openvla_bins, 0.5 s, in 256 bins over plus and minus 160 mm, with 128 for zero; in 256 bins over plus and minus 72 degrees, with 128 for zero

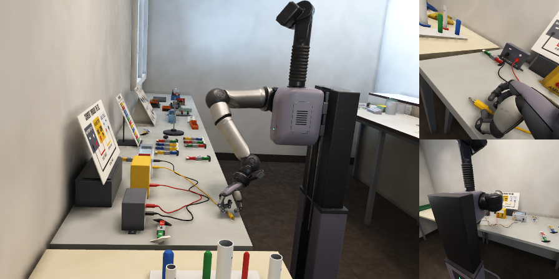R 75 260 1353, 7 98 -19, -95 1 -30, 12, tips 14 22 90, 15 57 91, 5 36 62, -8 34 55. Base. Camera 568, 6 -97 -23

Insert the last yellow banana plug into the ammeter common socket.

128 135 129 128 128 128 38 128 128 128 128 128 128 128 128 128 128 128 128 128 128 128
